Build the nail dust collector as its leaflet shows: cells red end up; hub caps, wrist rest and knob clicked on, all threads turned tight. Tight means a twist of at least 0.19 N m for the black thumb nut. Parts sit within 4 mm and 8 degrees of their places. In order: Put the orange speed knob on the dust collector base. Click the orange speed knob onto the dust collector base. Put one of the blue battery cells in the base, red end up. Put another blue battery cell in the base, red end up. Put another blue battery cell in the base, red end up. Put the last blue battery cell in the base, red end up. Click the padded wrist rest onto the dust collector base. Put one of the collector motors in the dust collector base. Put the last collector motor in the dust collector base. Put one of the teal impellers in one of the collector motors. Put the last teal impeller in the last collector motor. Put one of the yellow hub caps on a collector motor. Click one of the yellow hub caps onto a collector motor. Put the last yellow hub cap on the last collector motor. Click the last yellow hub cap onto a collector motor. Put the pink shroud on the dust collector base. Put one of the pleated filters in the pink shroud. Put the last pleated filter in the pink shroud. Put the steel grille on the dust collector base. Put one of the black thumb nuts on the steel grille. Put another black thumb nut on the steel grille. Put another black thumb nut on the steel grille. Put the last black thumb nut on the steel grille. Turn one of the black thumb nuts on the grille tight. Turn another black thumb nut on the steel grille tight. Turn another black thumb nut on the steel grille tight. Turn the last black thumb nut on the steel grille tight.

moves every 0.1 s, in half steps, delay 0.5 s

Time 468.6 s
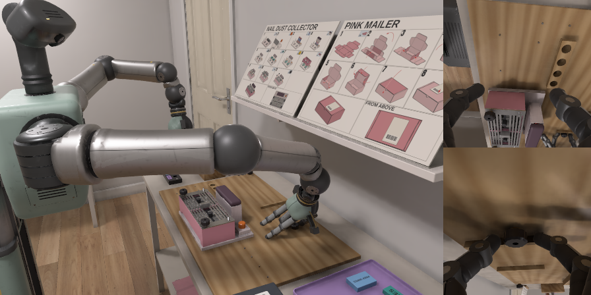C519 R550652484489586549404503473037t500472645i523599633m500527646r477598633e502559402 L459616555509597478593500537074t500547645i523397629m500455647r477403634e383536596

hold
Rt500506500 Lr500496497
Rt500506500m500495500
Rt500506500m500495500
Rt500506500 Lr500499499
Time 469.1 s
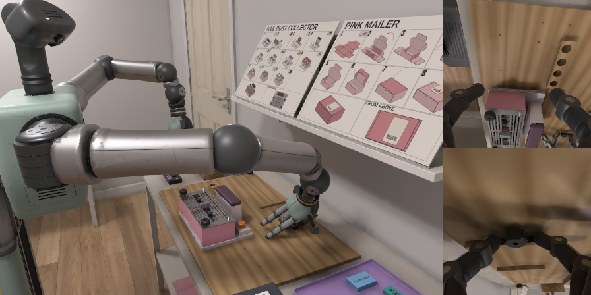C519 R550652484489586549404503473036t500473645i523598633m500526646r477598633e502559402 L459616556509597477593500537074t500547645i523397629m500455647r477400632e383536596

Rt500506500m500494500
Rt500506500
Rt500503499i500504496m500495498
Rt500507497i500502498m500485495r500503498
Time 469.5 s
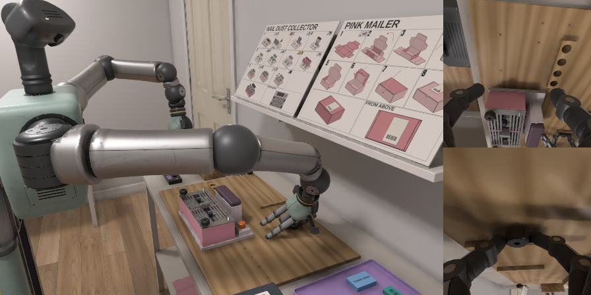C519 R550652484489586549404503473027t500480645i523598633m500525647r477598633e502559402 L459616555509597477593500537074t500547645i523397629m500455647r477398630e383536596

Rt500512494i500499501m500477491r500499500
R498490499t500514493i500496503m500475490r500496503
R495472497i500494504m500476491r500494505
R477464484503500499500t500511495i500494505m500480493r500493505
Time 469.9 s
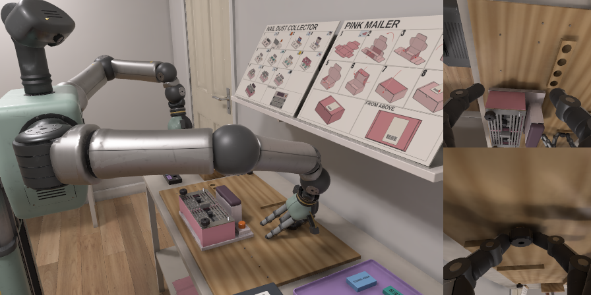C519 R550652484489586549404503473022t500485646i523598633m500524648r477598633e502559402 L459616555509597478593500537074t500547645i523397629m500455647r477398629e383536596

R446474466506498501500t500507497i500493504m500487496r500493505
R420478447506490501500t500505498i500493504m500489497r500494504
R405470441506476501500i500494504r500494504
R410456451502456501500t500507498i500493504m500488497r500495503e487458455
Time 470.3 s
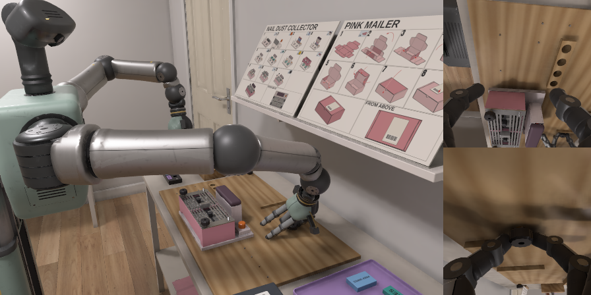C519 R550651484489587549404503473018t500486644i523596635m500522646r477596635e502558401 L459616556509597477593500537074t500547645i523397629m500455647r477398629e383536596

R430442470497438501500t500509497i500494503m500486496
R441436486494426499500t500510496i500497502m500483495
R438436491495424497500t500512495i500498501m500481493r500498501
R421446495498432496500t500513494i500498501m500479492
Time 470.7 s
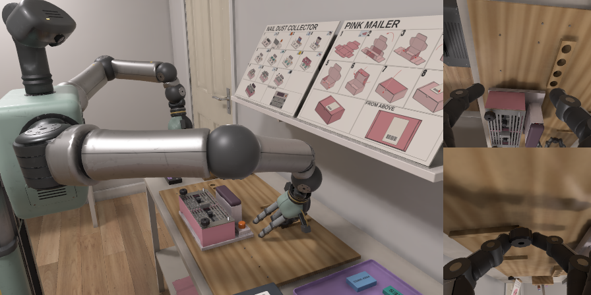C519 R537645476486585551405504468019t500485644i523587641m500522646r477589640e499554382 L459616555509597477593500537074t500547645i523397629m500455647r477398629e383536596

R399464498498446499500t500515494i500499500m500477492r500498501
R402486500498462499500i500499500
R432502501500478500500t500510497i500499500m500484495r500498501
R465508500499490502500t500508497i500497501m500486495
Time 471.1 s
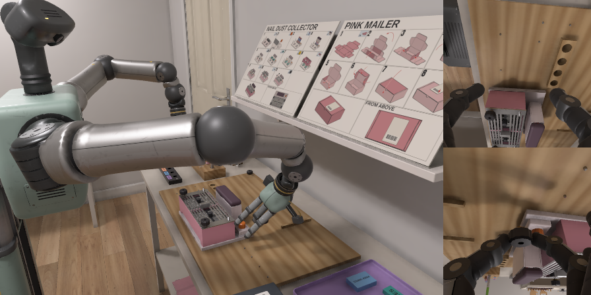C519 R522633469466586539429504429019t500485645i523582644m500521646r477584643e498540387 L459616555509597478593500537074t500547645i523397629m500455647r477398629e383536596

Rt500506498m500489497r500498501
R497500501
hold
hold
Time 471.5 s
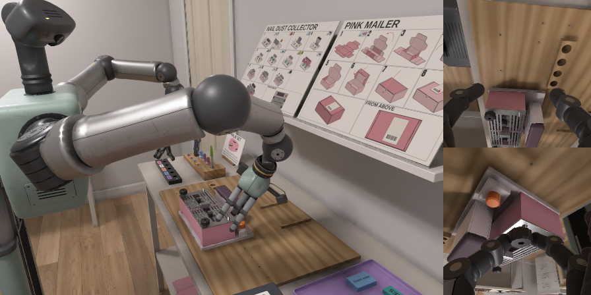C519 R502627469456587524459504409018t500486644i523580644m500521647r477583643e497535389 L459616555509597478593500537074t500547645i523397629m500455647r477398629e383536596

R495502509496500502500
R493508516493500503500
R493506512495500504500
hold
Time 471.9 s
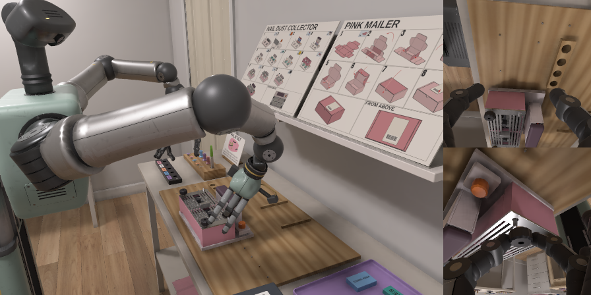C519 R500628469455587522461503408019t500485645i523578645m500522647r477581644e497535390 L459616555509597477593500537074t500547645i523397629m500455647r477398629e383536596

hold
hold
hold
R498500499
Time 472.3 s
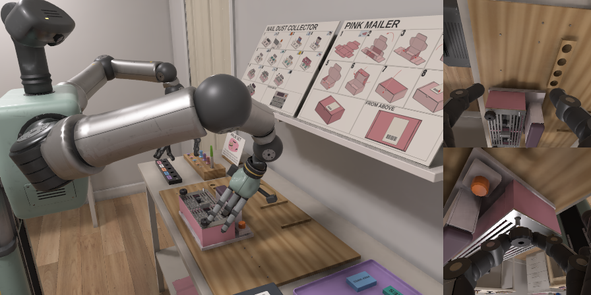C519 R499630471454586519461500408019t500485645i523578645m500522647r477581644e498535394 L459616555509597478593500537074t500547645i523397629m500455647r477398629e383536596

R498502499498500499500
R499504497e499494513
R499504497
R499504497
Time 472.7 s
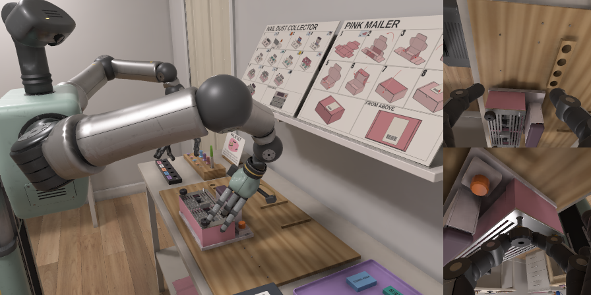C519 R499630471453586519461499408019t500485645i523578645m500522647r477581644e498535394 L459616555509597478593500537074t500547645i523397629m500455647r477398629e383536596

R499504497
R499506497
R498508499
R498508499
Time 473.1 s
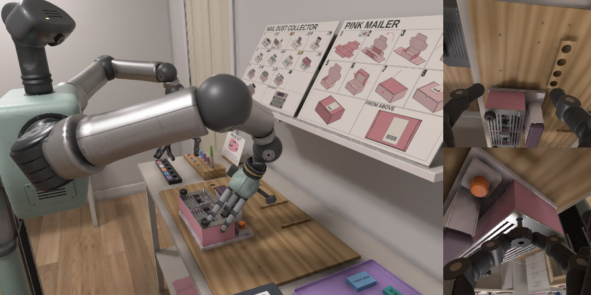C519 R499630471453586519461498408019t500485645i523578645m500522647r477581644e498535395 L459616556509597477593500537074t500547645i523397629m500455647r477398629e383536596

R498504499
hold
Rt500508497m500487496
Rt500509496m500484494
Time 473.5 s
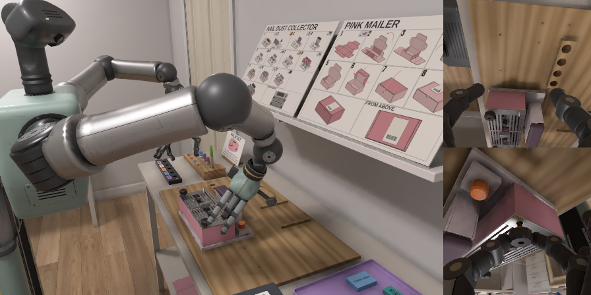C519 R499632471453586519461499408019t500485645i523578645m500522647r477581644e498536395 L459616555509597477593500537074t500547645i523397629m500455647r477398629e383536596

Rt500508497m500487496 L502500501500496500500t500498500m500502500
Rt500502499m500496499 L515506509497484498500t500495500m500505500
Rt500499500m500501500 L533512519495466497500t500492500m500509500
L553522532492444493500t500489500m500511500
Rt500499500m500501500 L572530543490426489500t500488500m500512500
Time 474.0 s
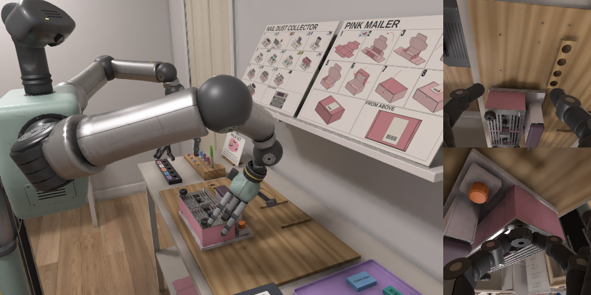C519 R499633471453586519461499408019t500485645i523578645m500522647r477581644e498536396 L459616555509597478593500537074t500547645i523397629m500455647r477398629e383536596

R498496499t500499500m500501500 L581534551488416488500t500488500m500511500
R498490499t500497500m500503500 L583534552491414488500t500498500i500501501m500503500e523524500
R498472496t500491500i500508496m500507500r500507496 L584534550492414486500t500493499i500504503m500511498r500503503e533520496
R498458492499504497500t500486500i500516491m500509500r500513492 L584534547495414485500t500498500i500500501m500502500r500500499e541522494
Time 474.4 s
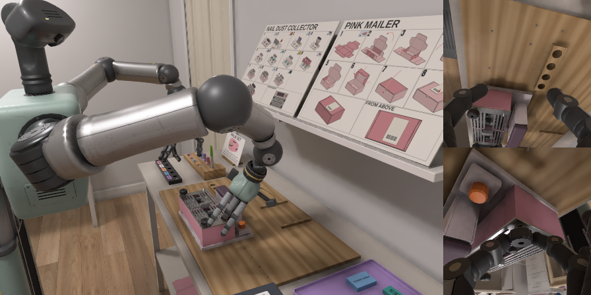C519 R499633471453586519461499408022t500484645i523578645m500523647r477581644e498536396 L466619560517596477581500559061t500541645i523397629m500462647r477398629e384539596

R504456470497518493500t500485500i500519489m500510500r500513492 L585534548498412485500m500502500e558524488
R512462440494534490500t500485500i500516490m500511500r500512492 L588534548499410483500t500492499i500501501m500509498r500501501e575522479
R520468407490550485500t500486500i500511492m500511500r500510492 L587532545500412484500t500499500i500499499m500499500r500498498
R523470388487564483500t500487500i500506495m500512500r500508493 L587532545504414486500t500497499m500504499
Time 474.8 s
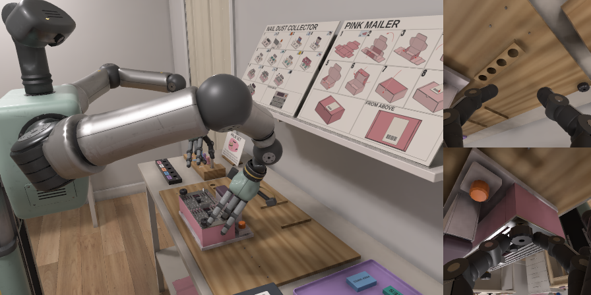C519 R499630471453586519461499408027t500481645i523578645m500526647r477582644e498534395 L485627571536592487531501595044t500533645i523398629m500471646r477398630e388545597

R523470383485568482500t500488500m500511500 L588530543505416487500t500501500m500495501r500496496
R520474391483564485500t500491500i500502498m500507500r500503498e448500408 L582532542506420490500m500497501
R517478417483552490500m500502500r500502498 L559532530504442493500
R511486446487534495500r500503497 L530528516503468495500
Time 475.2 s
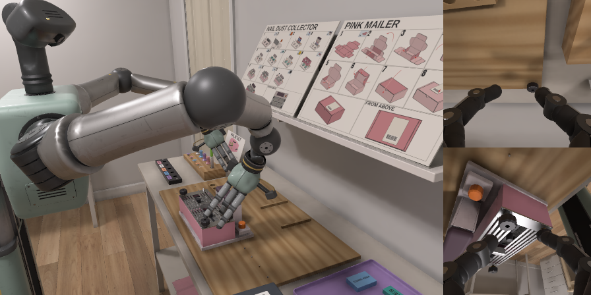C519 R502622460466591524440499420055t500465645i523599633m500538647r477597634e493531377 L504635583546588513466504594031t500527644i523399630m500478645r477401632e402550593

R502492473492518498500i500503498m500498500r500504497 L511516509502486497500
L501502503501496498500
Ri500502498 L497498501
hold
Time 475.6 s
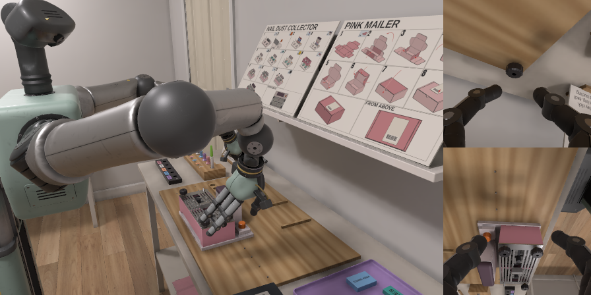C519 R507617437488596525410500456076t500454645i523601631m500548647r477599633e481532355 L521642592537585539422505563036t500528644i523398629m500474646r477401632e425556579

hold
L498498499
hold
R499498502
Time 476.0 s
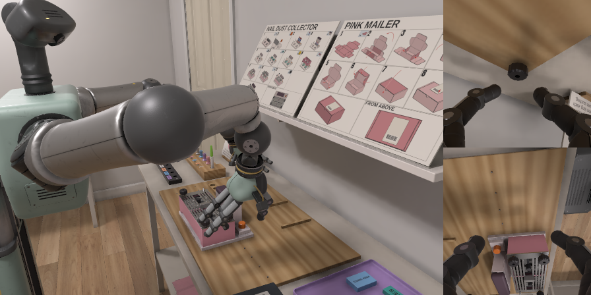C519 R508616434491597523407500463075t500453645i523602629m500546647r477602630e480532353 L522645593535584542418506557036t500528644i523398629m500474647r477401632e428558577

hold
hold
hold
L502514501
L505528503
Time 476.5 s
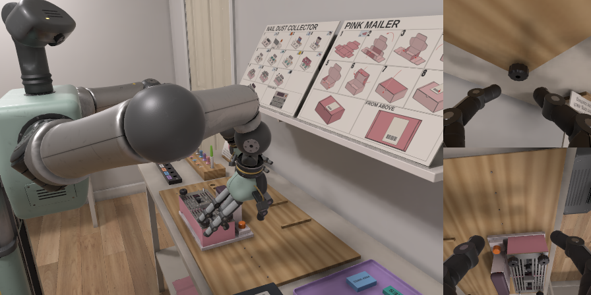C519 R508616434491597522407500463075t500453645i523602629m500546647r477602629e480532353 L523645593535584542418505558036t500528644i523398629m500474647r477401632e428558577

L503534502
L502528501
L497516501
R496498500
hold
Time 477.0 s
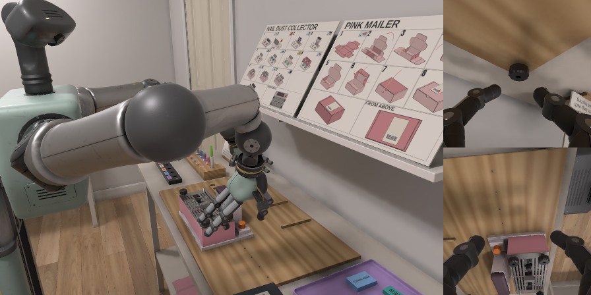C519 R508616434491597522407500463075t500453645i523602629m500546647r477602629e480532353 L523647593535584542418505557036t500528644i523398629m500474647r477401632e429560576

hold
hold
hold
L497498501
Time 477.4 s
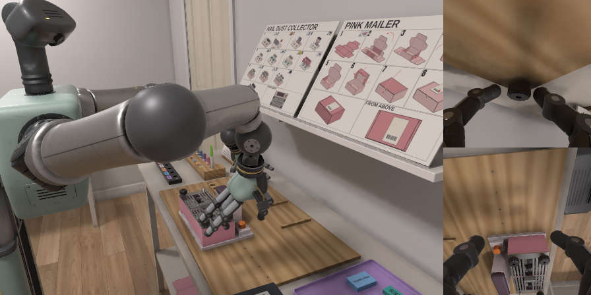C519 R508616434491597522407500463075t500453645i523602629m500546647r477602629e480532353 L524652594535584542418505557036t500528644i523398629m500474647r477401632e430563575

L496498502
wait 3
Lt500498500m500503500r500497497
Lt500496500m500505500
hold
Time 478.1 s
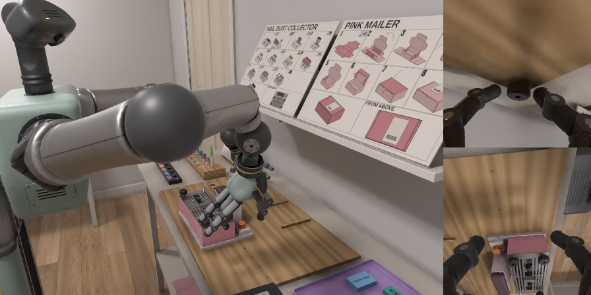C519 R508616434491597522407500463075t500453645i523602629m500546647r477602629e480532353 L524652594535584542418505557036t500528644i523398629m500474647r477401632e430563575

Lt500496501m500505500
Lt500496501m500505500
Lt500496500m500505500
Lt500495500m500505500
Lt500499500m500501500
Lt500494498i500502502m500509497r500497498
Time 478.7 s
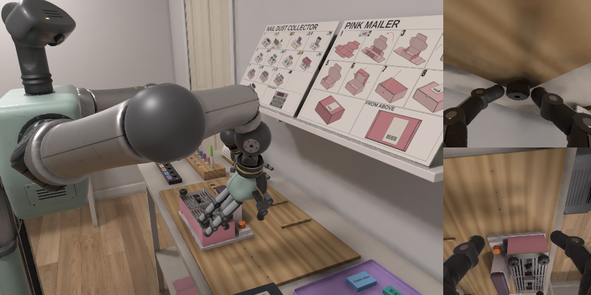C519 R508616434491597522407500463075t500453645i523602629m500546647r477602629e480532353 L524652594535584542418505557028t500524644i523398629m500479647r477401633e430563575

Lt500489496i500504504m500517493r500501500
Lt500485494i500506505m500523490r500504503
Li500506505r500506505
L497488498t500484494i500506505r500506505
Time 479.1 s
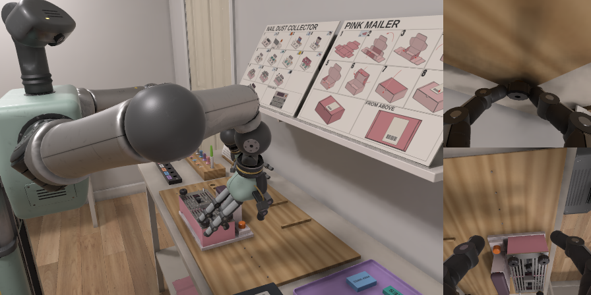C519 R508616434491597522407500463075t500453645i523602629m500546647r477602629e480532353 L524652594535584542418505557022t500522645i523398629m500482647r477401633e430563575

L498470496500502500500t500489496i500506505m500514495r500507505
L491462488500512500500t500493498i500507505m500508497r500506504e488472512
L477472472502532501500i500507505r500505503
L464480455503550502500i500504503m500509497r500505503
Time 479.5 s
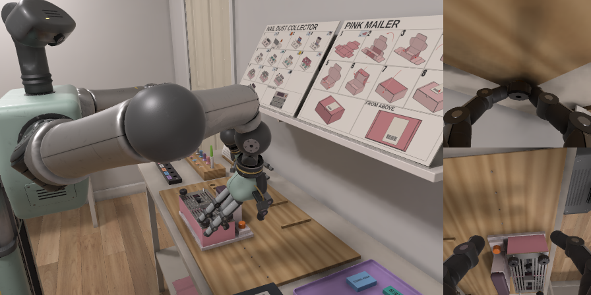C519 R508616434491597522407500463075t500453645i523602629m500546647r477602629e480532353 L524652594535584542418505557019t500521645i523403634m500484646r477404634e430563575

L455482443503562499500t500492498i500504502m500512496r500505503
L452482439502568501500t500490497i500501501m500515495r500505503
L453480437502572501500t500489496m500517493
L455480434502572501500t500487495i500502501m500519492e437484532
